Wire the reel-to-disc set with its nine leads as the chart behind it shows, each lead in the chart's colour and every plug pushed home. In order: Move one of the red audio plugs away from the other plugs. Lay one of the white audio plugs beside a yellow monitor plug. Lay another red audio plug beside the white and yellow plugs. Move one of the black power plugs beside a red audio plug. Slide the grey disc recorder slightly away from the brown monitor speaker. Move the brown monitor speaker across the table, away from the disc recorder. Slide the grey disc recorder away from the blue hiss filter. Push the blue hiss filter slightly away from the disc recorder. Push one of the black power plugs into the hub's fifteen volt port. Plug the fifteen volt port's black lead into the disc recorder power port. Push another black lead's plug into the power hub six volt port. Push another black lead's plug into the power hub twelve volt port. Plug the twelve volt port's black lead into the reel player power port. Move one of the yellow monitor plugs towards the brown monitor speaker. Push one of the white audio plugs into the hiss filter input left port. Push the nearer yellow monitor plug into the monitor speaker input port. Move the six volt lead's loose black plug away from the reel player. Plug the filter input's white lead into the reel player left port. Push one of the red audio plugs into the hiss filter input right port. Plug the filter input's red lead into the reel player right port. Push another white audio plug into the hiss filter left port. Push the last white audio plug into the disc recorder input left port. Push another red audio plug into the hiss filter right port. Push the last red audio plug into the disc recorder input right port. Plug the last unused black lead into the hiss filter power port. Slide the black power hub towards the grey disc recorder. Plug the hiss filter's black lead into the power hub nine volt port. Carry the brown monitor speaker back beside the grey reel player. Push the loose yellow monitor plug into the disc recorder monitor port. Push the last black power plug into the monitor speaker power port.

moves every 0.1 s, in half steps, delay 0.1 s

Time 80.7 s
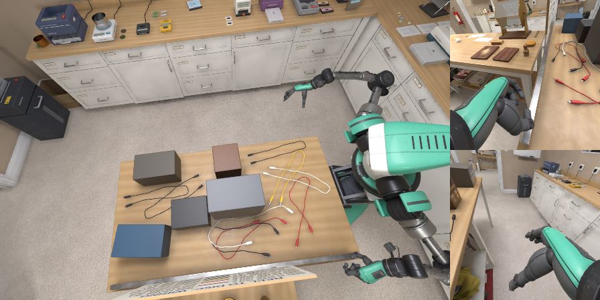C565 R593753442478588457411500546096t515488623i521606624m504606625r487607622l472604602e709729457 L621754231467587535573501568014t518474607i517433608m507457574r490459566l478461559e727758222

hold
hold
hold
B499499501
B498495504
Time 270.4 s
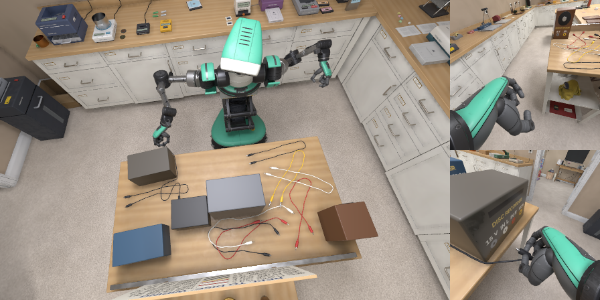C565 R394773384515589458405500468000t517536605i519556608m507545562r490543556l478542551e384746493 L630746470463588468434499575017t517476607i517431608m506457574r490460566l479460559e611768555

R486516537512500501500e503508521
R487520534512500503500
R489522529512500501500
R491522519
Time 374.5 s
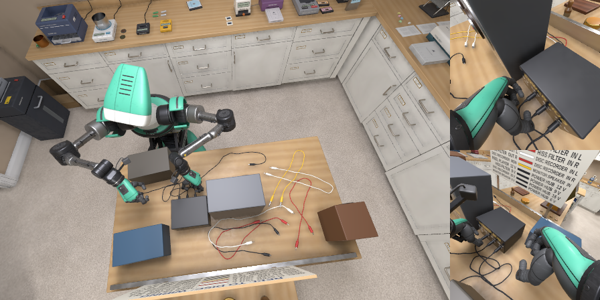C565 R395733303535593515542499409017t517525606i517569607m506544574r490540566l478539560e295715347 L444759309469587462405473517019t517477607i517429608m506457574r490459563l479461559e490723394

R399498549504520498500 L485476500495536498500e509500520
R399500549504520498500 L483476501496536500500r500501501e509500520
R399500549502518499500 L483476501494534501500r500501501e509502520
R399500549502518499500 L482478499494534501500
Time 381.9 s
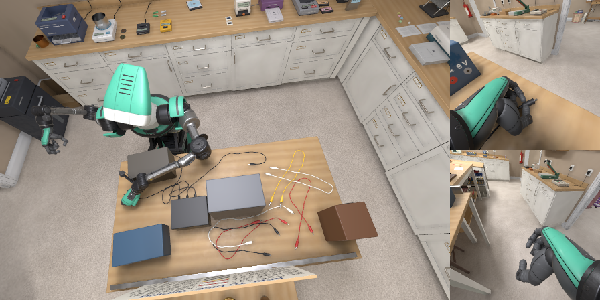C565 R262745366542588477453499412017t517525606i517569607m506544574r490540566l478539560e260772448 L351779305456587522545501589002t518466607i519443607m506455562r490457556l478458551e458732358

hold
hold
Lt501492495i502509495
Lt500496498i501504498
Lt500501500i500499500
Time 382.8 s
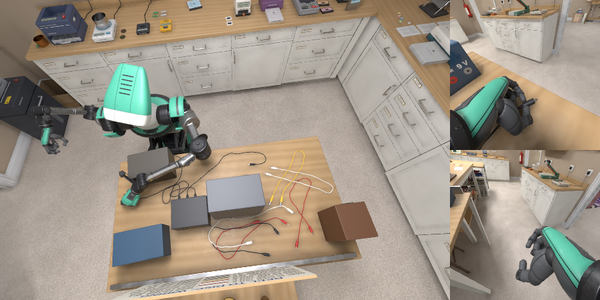C565 R262745366542588477453499412017t517525606i517569607m506544574r490540566l478539560e260772448 L351779305456587522545501589005t518468606i519442607m506455562r490457556l478458551e458732358

Lt499505500i498493500m500501505r500501502l500501501
Lt499502500i499494500m500501506r500502506l500502505
Lm500500506r500502505l500502504
Lm500500506r500503504l501501506
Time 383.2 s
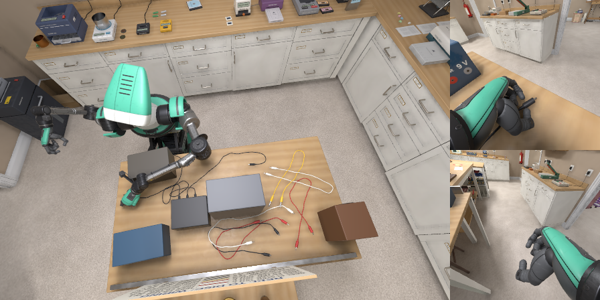C565 R262745366542588477453499412017t517525606i517569607m506544574r490540566l478539560e260772448 L351779305456587522545501589012t517473606i517435607m506456568r490459560l478460554e458732358

L500504500m500501505r500502503
L501508502m500501504r500501503l501500504
L501508502l500500502
Lr500500502
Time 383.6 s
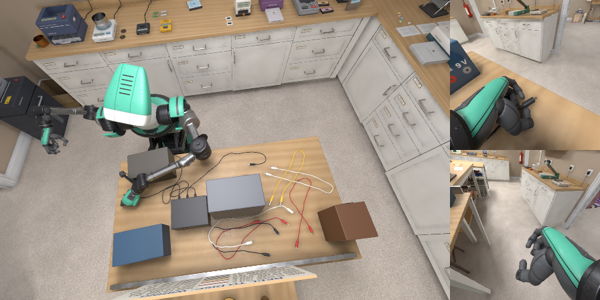C565 R262745366542588477453499412017t517525606i517569607m506544574r490540566l478539560e260772448 L351780305456587522545501589012t517472606i518434607m506457574r490461564l479461559e458732358

Lr500499501
Lr500499501
Lr500499501
hold
Lt500499501i500501501
L496502502t500495501i500505501
L495498504
Lt500496500i501505500
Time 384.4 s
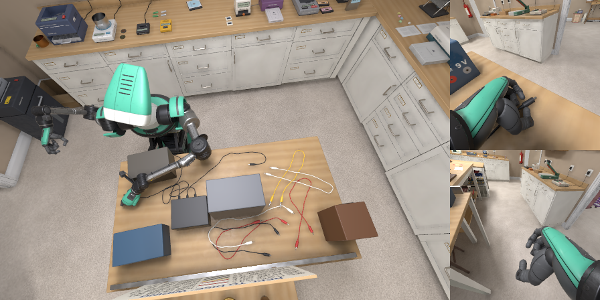C565 R262745366542588477453499412017t517525606i517569607m506544574r490540566l478539560e260772448 L350779305456587521545501589008t518469607i518436608m506457574r490460566l478461559e458732358

Li501506500
Li501506500
Lt500500499i500502499
Lt501490494i502510493m500500498r500500498l500500499
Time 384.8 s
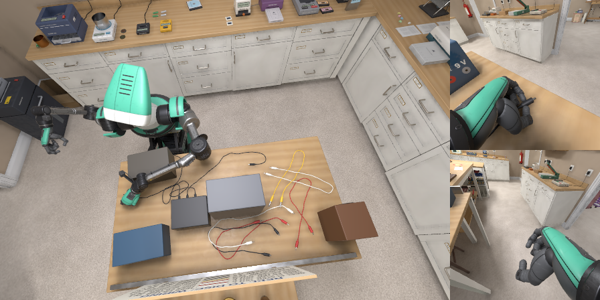C565 R262745366542588477453499412017t517525606i517569607m506544574r490540566l478539560e260772448 L350779306456587522545501589003t518468607i519442609m506457574r490460566l478461559e458732358

Lt503481488i504517487m500500497r500500497l501500497
L500494500t503478486i504520485m500500497
L500488500t503480488i504519486m500500497r500500497l501499497
L500478500t503482490i504518489m500500497r500500497
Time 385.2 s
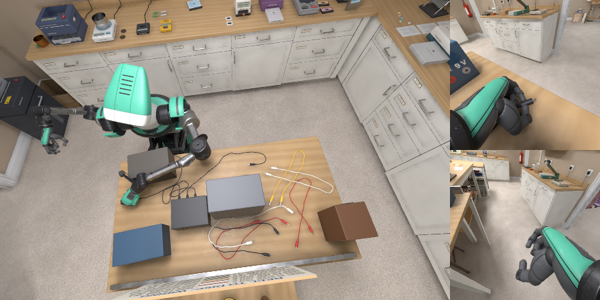C565 R262745366542588477453499412017t517525606i517569607m506544574r490540566l478539560e260772448 L350779306456587522545501589000t518465605i519443607m507456571r490460563l479461557e458732358

L500472500t502487493i503514492m500500497l500500498
L500474500t501491496i502511495m500500497r500500497l500500498
L500480500i502511494m500500497l500500498
L500488500m500500497r500499497l500499498
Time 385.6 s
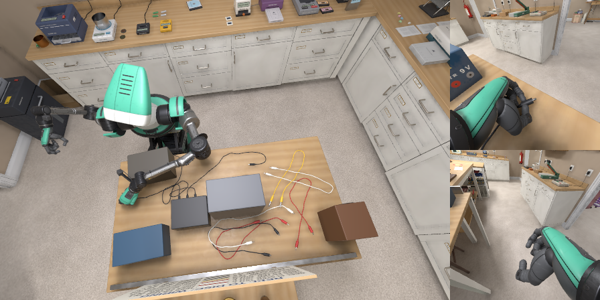C565 R262745366542588477453499412017t517525606i517569607m506544574r490540566l478539560e260772448 L350774306456587522545501589000t518465605i519443608m507456567r490460559l479460554e458731358

hold
Lm500499498l500499498
Lm500499498r499499499
L500498500
L502486499500496500500
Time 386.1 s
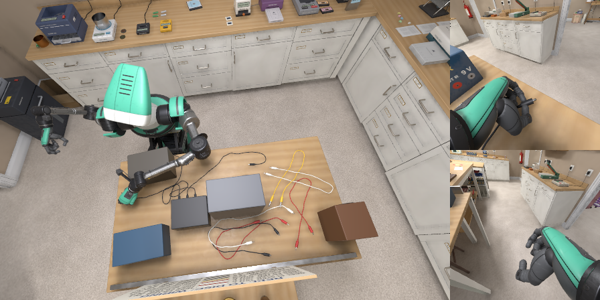C565 R262745366542588477453499412017t517525606i517569607m506544574r490540566l478539560e260772448 L350773306456587522545501589001t517465605i518443608m507455563r490459557l478459551e458730358

L505470498500488500500t502490495r500499499
L510442493499478498500e501454513
L515418489499470498500e499438518
L517404488500464500500t502489495i503512493r500499499e499436522
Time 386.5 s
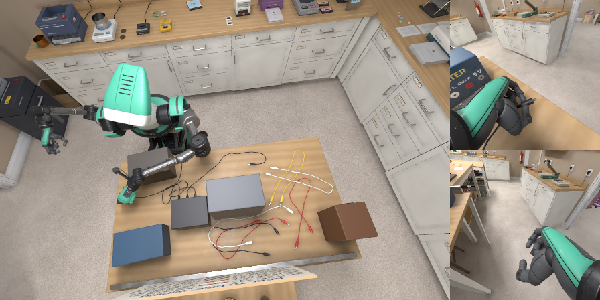C565 R262745366542588477453499412017t517525606i517569607m506544574r490540566l478539560e260772448 L352762304454587515532501595001t518465605i519443608m507455563r490458556l478459551e458722361

L519404489500462500500t502487493i503514491e494440522
L532412493500462500500t503484491i504516489r500499500e503446527
L548430499500464500500t503482489i504518487e516456532
L571458508502464499500t503479487i505520485e536466541
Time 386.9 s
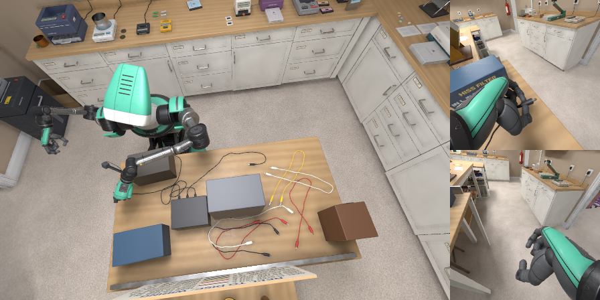C565 R262745366542588477453500412017t517525606i517569607m506544574r490540566l478539560e260772448 L358744302451587502505501600000t518465605i519444608m507455563r490457556l478459551e459711366

L592482516502464499500t503477485i505522483
L605496521499464498500
L611500524499464498500
L611500524502464499500e562502562
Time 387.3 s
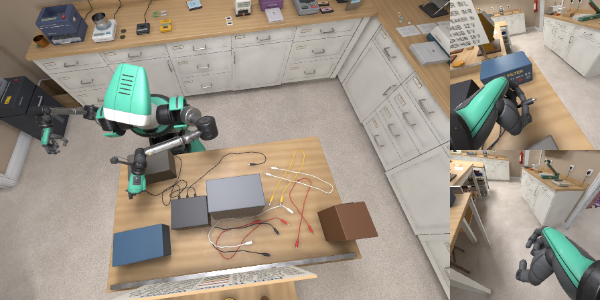C565 R262745366542588477453500412017t517525606i517569607m506544574r490540566l478539560e260772448 L376741305451587490482501598000t518464605i519443608m507455563r490457556l478459551e469709374

L609500524502464499500
L607500525501464497500
L608500522501464497500
L608502522502464499500
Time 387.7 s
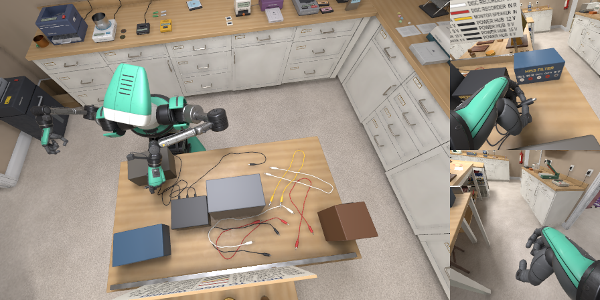C565 R262745366542588477453499412017t517525606i517569607m506544574r490540566l478539560e260772448 L402741311456587476454500589000t518464605i519443608m507455563r490457556l478459551e484712390

L609502524500464500500
L609500524501464497500
L608500522501464497500
L608500522501464497500e529546542
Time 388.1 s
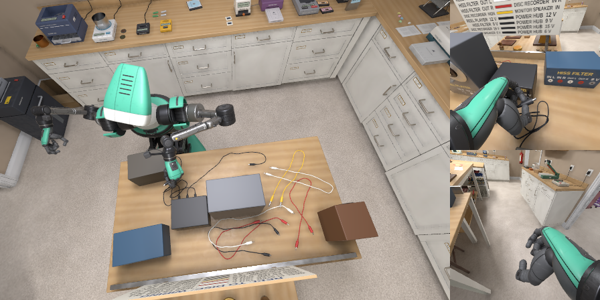C565 R262745366542588477453499412017t517525606i517569607m506544574r490540566l478539560e260772448 L422741315462586467435500576000t518464605i519443608m507455563r490457556l478459551e490718399

L608500522502464499500
L610500522502464499500
L610500522499464498500
L609500524501462497500
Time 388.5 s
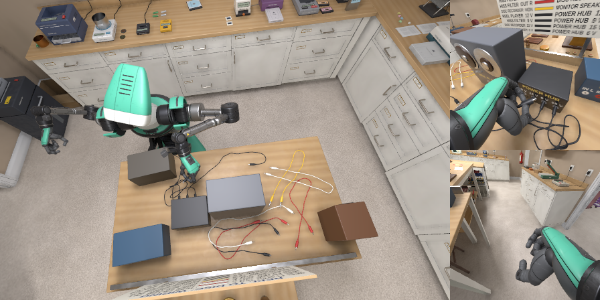C565 R262745366542588477453499412017t517525606i517569607m506544574r490540566l478539560e260772448 L445741319471586458417500556000t518464605i519443608m507455563r490457556l478459551e496727409

L608500522502462499500
L608500522502464499500
L608502522501464497500
L604506522499464498500
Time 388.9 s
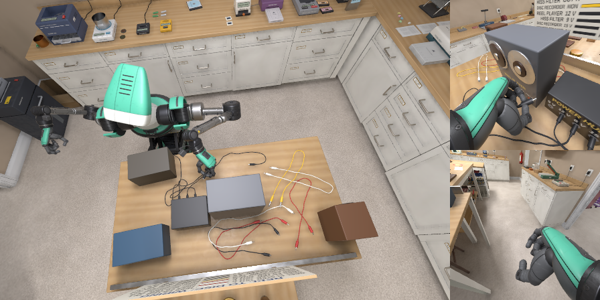C565 R262745366542588477453499412017t517525606i517569607m506544574r490540566l478539560e260772448 L468741324483586452406500533000t518464605i519443608m507455563r490457556l478459551e499734418

L598516520500466500500
L582542518500468500500
L566568517500470500500t504478486
L552586514499474498500t504479487i505521483
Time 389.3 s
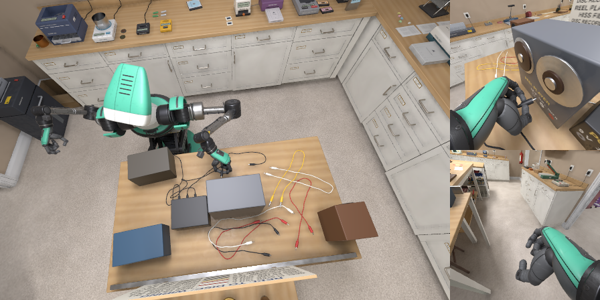C565 R262745366542588477453499412017t517525606i517569607m506544574r490540566l478539560e260772448 L488747329495586449400499509000t518464605i519443608m507455563r490457556l478459551e499740425

L548594514500476500500t503483490i504518487m500499499r500500499l500499499
L543590508500478500500t502487493i503515490m500499498r499499498
L537578499500480500500t502491496i502511493e497514508
L525554491500486500500t502489495i503513492e499506494
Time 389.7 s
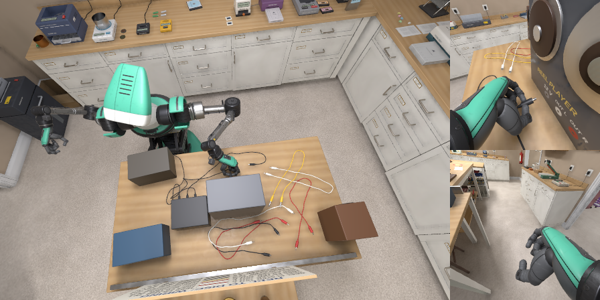C565 R262745367542588477453499412017t517525606i517569607m506544574r490540566l478539560e260772448 L499768331504586449400500491001t518465606i519444608m507454561r490456555l478458550e499746431

L513528485t502491496i502511493m500500501r500500501e499498487
L505510487500498500500e500494489
Ll500500501e499496494
hold
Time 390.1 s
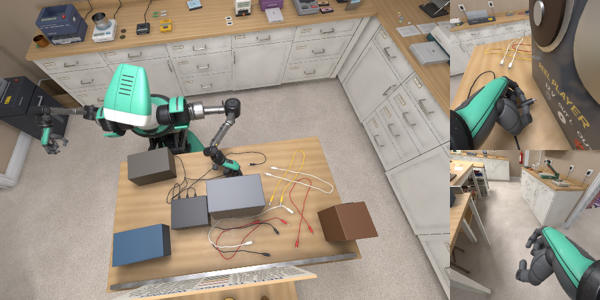C565 R262745366542588477453499412017t517525606i517569607m506544574r490540566l478539560e260772448 L501772328506586449401500487001t518465606i519444608m507454562r490456555l478458550e499746430

hold
hold
L499500498
L500500496502500499500
L502500490
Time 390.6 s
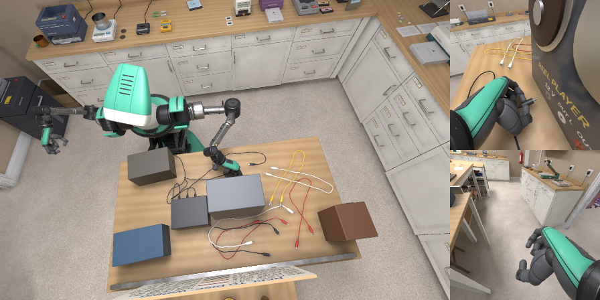C565 R262745366542588477453499412017t517525606i517569607m506544574r490540566l478539560e260772448 L501772328506586449401500488001t518465606i519444608m507454562r490456556l477458551e499745429

L501500488502502499500
L501500488
L501500488
L501500488500502500500
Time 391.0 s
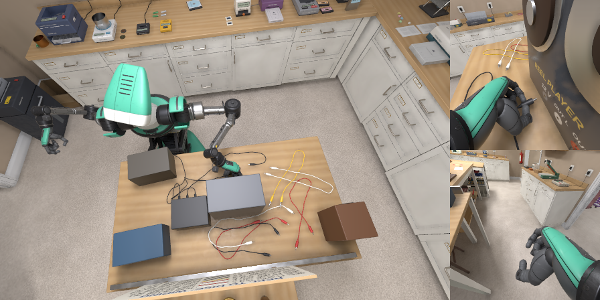C565 R262745366542588477453499412017t517525606i517569607m506544574r490540566l478539560e260772448 L501772326506587450401500488001t518465606i519444608m507454562r490456556l477458551e499744427

L501500488
L503500488
L503500488502502499500
L501500488
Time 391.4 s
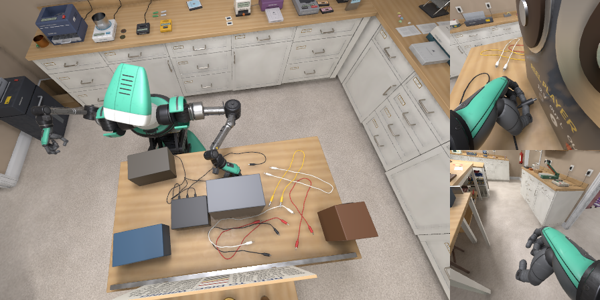C565 R262745366542588477453499412017t517525606i517569607m506544574r490540566l478539560e260772448 L502772323506587451401500489001t518465606i519444608m507454562r490456556l477458551e499743425

L502500490
L500500491
L501498493
L501498493501500502500
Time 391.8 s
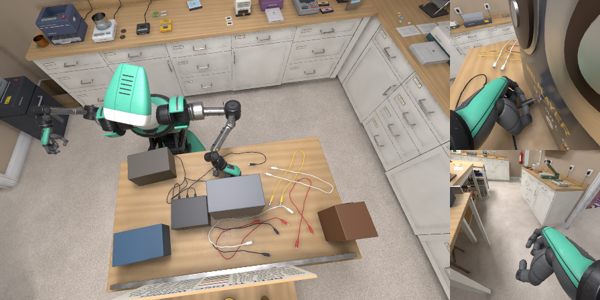C565 R262745366542588477453499412017t517525606i517569607m506544574r490540566l478539560e260772448 L502772321505587451400501490001t518465606i519444608m507454562r490456556l477458551e499742423

L500496491
L500496491t502488494i503513491
R500500500 L500496491t503485492i504515489
L500500500t503483491i504517487
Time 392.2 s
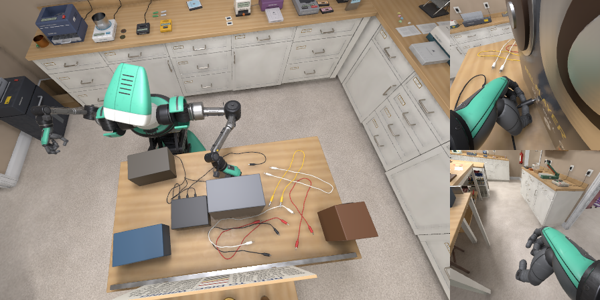C565 R262745367542588477453499412017t517525606i517569607m506544574r490540566l478539560e260772448 L502772320505587452401500490001t517465606i519444608m507454562r490456556l477458551e499742422

L498500501t503482490i504518486
hold
Lt503482490
hold
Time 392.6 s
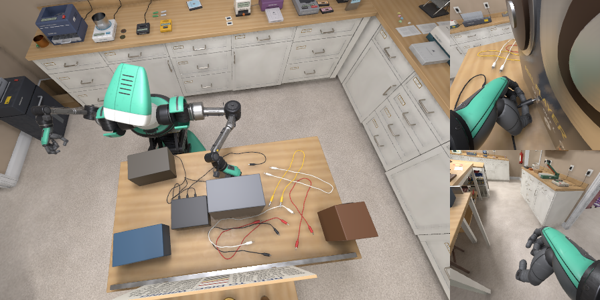C565 R262745367542588477453499412017t517525606i517569607m506544574r490540566l478539560e260772448 L502772321505587452401500490001t517465606i519444607m507454562r490456556l477458551e499742422

R499500498
Lt504480488i505520484
L498496495500498500500t504477486i505522482
L497496493500494500500
L499496487500494500500
L500496485499496498500
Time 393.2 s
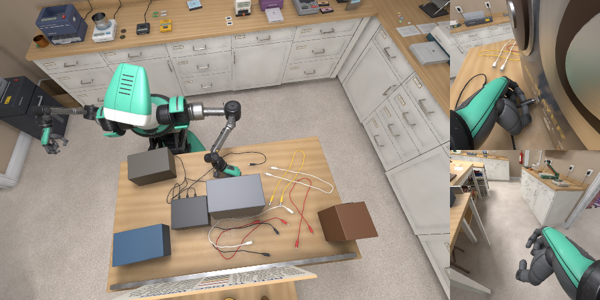C565 R262745367542588477453499412017t517525606i517569607m506544574r490540566l478539560e260772448 L502772320506587452401500488001t517465606i519444608m507454562r490456556l477458551e499741421

L498496481497496499500
L499498478500496500500
L498498477500496500500
L500496474500496500500t505478485i505522483
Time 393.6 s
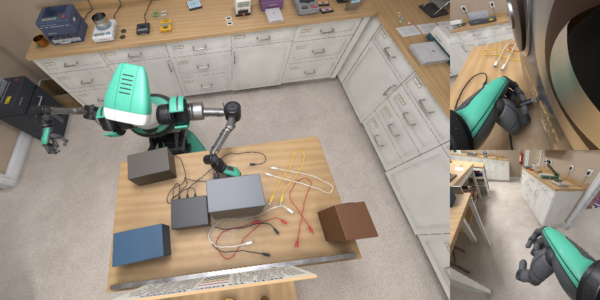C565 R262744367542588477453499412017t517525606i517569607m506544574r490540566l478539560e260772448 L502772319508587452401500484000t515464605i519443607m507454562r490456556l477458551e499740419

L499496472499496498500
L500496474
L498498477
hold
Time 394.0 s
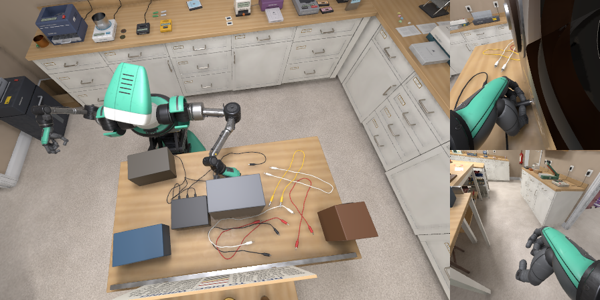C565 R262744367542588477453499412017t517525606i517569607m506544574r490540566l478539560e260772448 L502772318510587452402500481000t511463604i519443607m507454562r490456556l477458551e499739416

L500502496500500500500
hold
hold
hold
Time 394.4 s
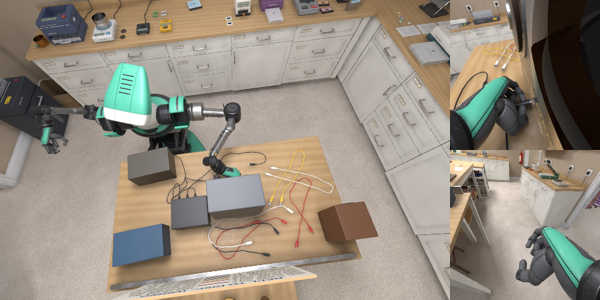C565 R262745367542588477453499412017t517525606i517569607m506544574r490540566l478539560e260772448 L502772318510587452402500480000t512463604i519443607m507454562r490456556l477458551e499740416

hold
hold
L499500494502502499500
L499500498
L497500503500504500500
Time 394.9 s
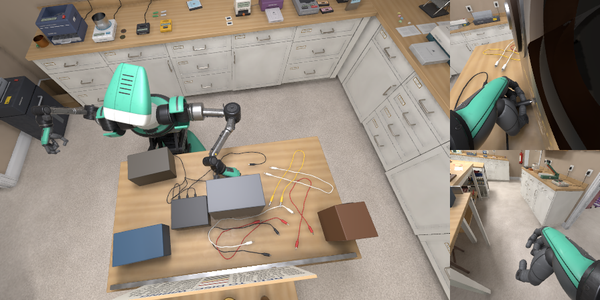C565 R262745367542588477453499412017t517525606i517569607m506544574r490540566l478539560e260772448 L502772318510587453402500481000t512463604i519443608m507454562r490456556l477458551e499740416

L496500511500506500500
L495498519500506500500
L494496527500506500500
L495494533498506501500
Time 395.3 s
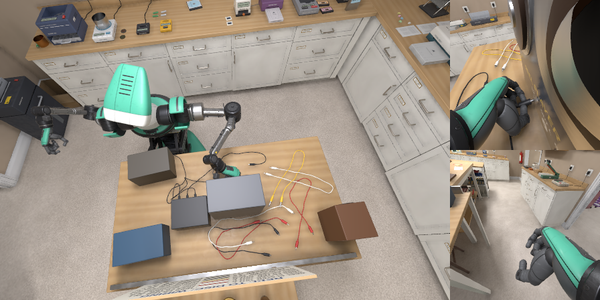C565 R262745366542588477453499412017t517525606i517569607m506544574r490540566l478539560e260772448 L502772321508587452401500485000t514464605i519443608m507454562r490456556l477458551e499741421

L496498537497504499500t505482489i504519487
L499500533497504499500t504486492i503516490m500500499r500500498l500500499
L500500524t504491495i502512493
L499500512t504491495i502511493r500500499
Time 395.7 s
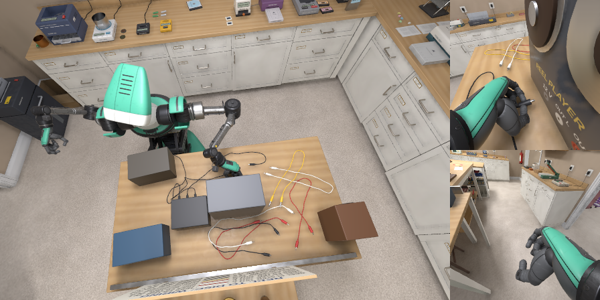C565 R262745366542588477453499412017t517525606i517569607m506544574r490540566l478539560e260772448 L501772328507587450401500487000t514464605i519443608m507454562r490456555l477458550e499744427

Ll501500500
hold
hold
Lt502491495m500500501r500500501l501501501
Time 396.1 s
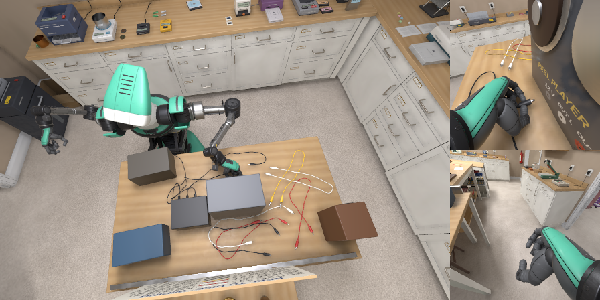C565 R262745366542588477453499412017t517525606i517569607m506544574r490540566l478539560e260772448 L501772328507587450401500487001t514464605i518443608m507454561r490456555l478457550e499745429

hold
hold
hold
L501500502
hold
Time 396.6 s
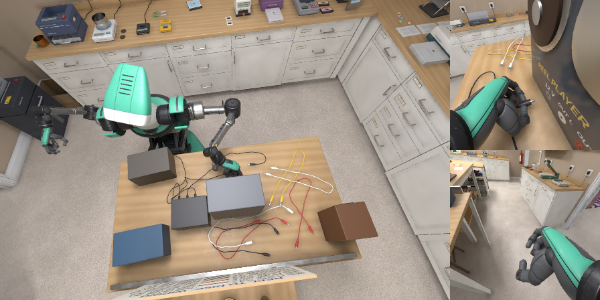C565 R262745366542588477453499412017t517525606i517569607m506544574r490540566l478539560e260772448 L501772328507587451401500487001t514464605i519443608m507454562r490456556l478458551e499745429

L501500502
hold
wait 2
L500504509
L499508518498500501500
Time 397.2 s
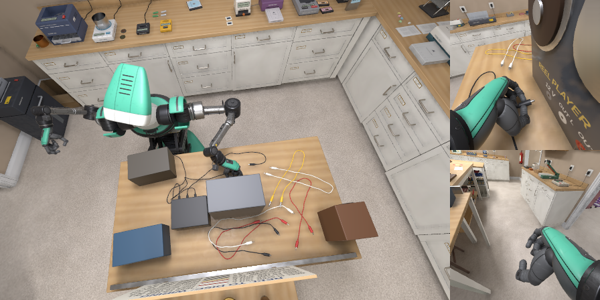C565 R262745366542588477453499412017t517525606i517569607m506544574r490540566l478539560e260772448 L501772329507587451401500487001t514464605i519443608m507454562r490456556l478458551e499745429

L499514527
L498520531499500503500
L499522522499500503500
L501520506
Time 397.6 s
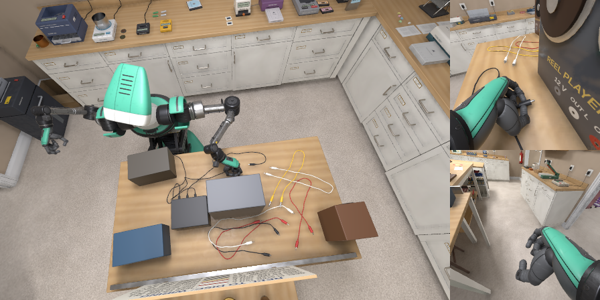C565 R262745366542588477453499412017t517525606i517569607m506544574r490540566l478539560e260772448 L501775334506586450401499487001t514464605i519443608m507454562r490456556l478458551e498747435

L502518490t501491495
L502514479
L503510477
L502506479
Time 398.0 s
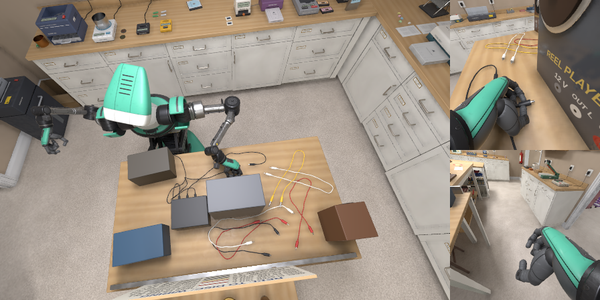C565 R262745366542588477453499412017t517525606i517569607m506544574r490540566l478539560e260772448 L501779331506586450401499487000t512464605i519443608m507454562r490456556l478458551e499747433

L501504487
L500504491
Lt503490495i502512493
Lt504488493i503515491
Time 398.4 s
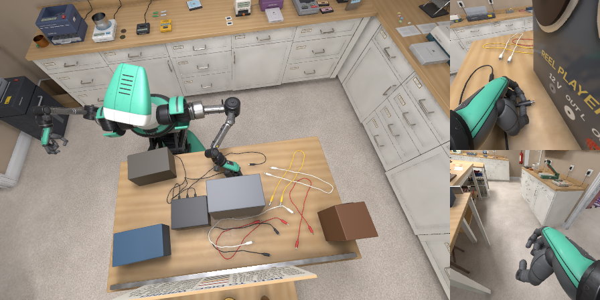C565 R262745367542588477453499412017t517525606i517569607m506544574r490540566l478539560e260772448 L501779329506586449401499487000t512464604i520443608m507454562r490456556l478458551e499746431

Lt504485492i502516490
Lt505483490i500516490
Lt506481488i503520486
Lt507479486i505522483
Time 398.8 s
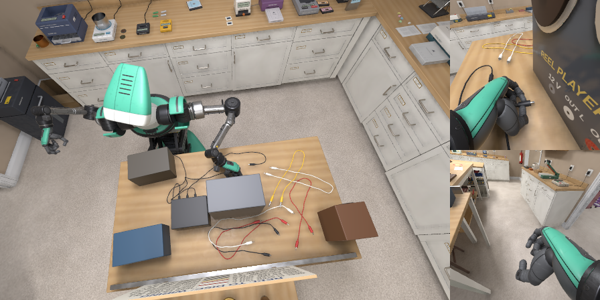C565 R262745366542588477453499412017t517525606i517569607m506544574r490540566l478539560e260772448 L501779329506586449401499487000t511464604i519444608m507454562r490456556l478458551e499746431

hold
L502500499
hold
hold
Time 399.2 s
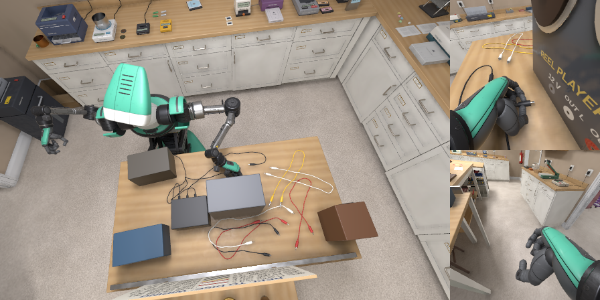C565 R262745366542588477453499412017t517525606i517569607m506544574r490540566l478539560e260772448 L501779329505586450401499487000t511463605i519444608m507454562r490456556l478458551e499746431

hold
Lt506482489i504519487
Lt502492496i501509496
Lt500501500i500501500
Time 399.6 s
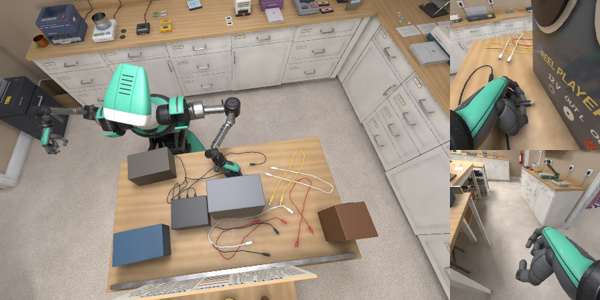C565 R262745366542588477453499412017t517525606i517569607m506544574r490540566l478539560e260772448 L501779329506586449401499487000t510463605i519444608m507454562r490456556l478458551e499746431

Li500499500
Lt501502499i501499499
Lt500503500i500499499
Lt500505501i500496499m500500501
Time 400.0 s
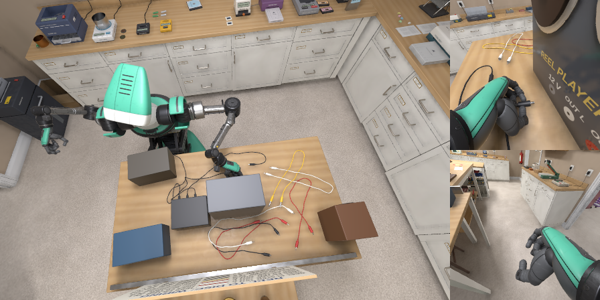C565 R262745366542588477453499412017t517525606i517569607m506544574r490540566l478539560e260772448 L502779329506586450401499487003t511465604i519441608m507454562r490456556l478458551e499746431

Lt503511502i499490499m500501505r500500503l500501501
Lt506512503m500502507r500502506l500502505
Lt507510502i499495500m500502507r500503507l500501504
Lt506506501m500501507r500501504l501501506
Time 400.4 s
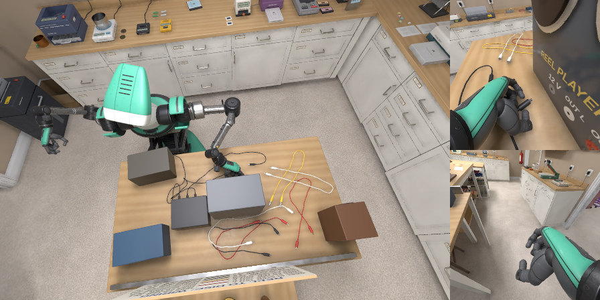C565 R262745366542588477453499412017t517525606i517569607m506544574r490540566l478539560e260772448 L501779329505586449401499487017t515476606i518432607m507456568r490458560l478460554e499746431

Lt502498500r500500502
Lt499495499r500500502l501501504
Lr500500502l500500502
Lt499497500
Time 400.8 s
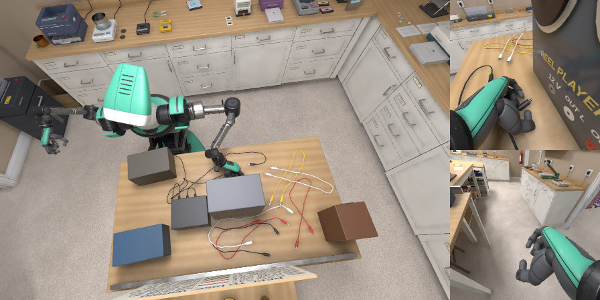C565 R262745366542588477453499412017t517525606i517569607m506544574r490540566l478539560e260772448 L501779329506586449401499487016t518475606i517432607m507457574r490459564l479461559e499746431

L501494502r500501501
L500488504r500501501
L499476512m500500501
L498466521
